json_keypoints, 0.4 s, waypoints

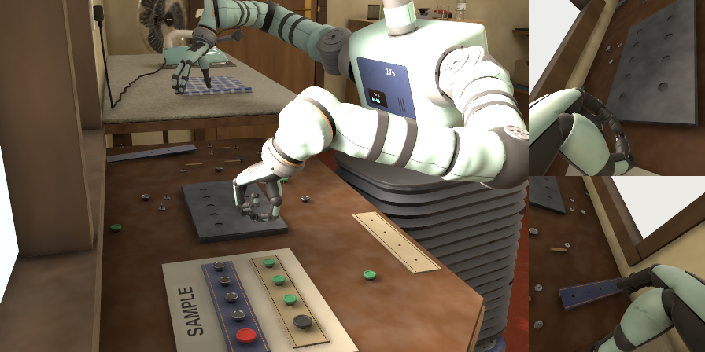R 521 -295 164, 0 0 -100, 91 42 -1, 81, tips 13 -10 103, 18 89 104, 3 90 105. L 616 295 56, -1 1 -100, -61 79 1, 3, tips 15 -27 90, 16 -48 92, 6 -38 54. Base. Camera 927 990 406, -40 -85 -34, -91 42 0
{"right": {"points": [521.6, -294.9, 283.6, 475.5, -316.7, 163.8, 566.6, -274.0, 163.3], "thumb": [12.6, -10.3, 103.3], "index": [17.8, 89.0, 104.3], "middle": [3.4, 89.6, 105.3]}, "left": {"points": [617.3, 294.3, 175.6, 609.4, 304.7, 55.7, 623.6, 286.2, 55.4], "thumb": [14.6, -26.9, 90.2], "index": [16.1, -47.9, 92.1], "middle": [5.6, -37.7, 53.9]}, "base": [0.0, 0.0, 0.000]}

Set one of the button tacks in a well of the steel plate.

{"right": {"points": [521.6, -295.4, 283.3, 475.6, -317.1, 163.6, 566.7, -274.4, 163.1]}, "left": {"points": [648.7, 229.4, 170.2, 642.3, 238.1, 50.2, 654.5, 222.3, 50.1], "thumb": [15.5, -30.7, 89.2], "index": [16.5, -44.1, 90.3], "middle": [5.6, -37.7, 53.8]}, "base": [-0.1, 0.1, 0.000]}
